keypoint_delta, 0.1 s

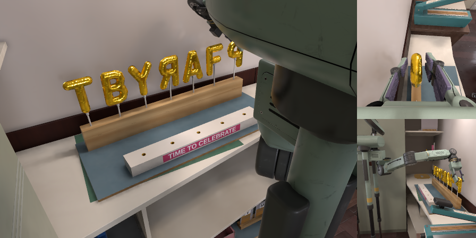R 211 304 1010, 59 72 35, 50 0 -86, 42. Camera 544, -3 53 85, 100 6 0

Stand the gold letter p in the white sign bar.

R503512502500500499500501500
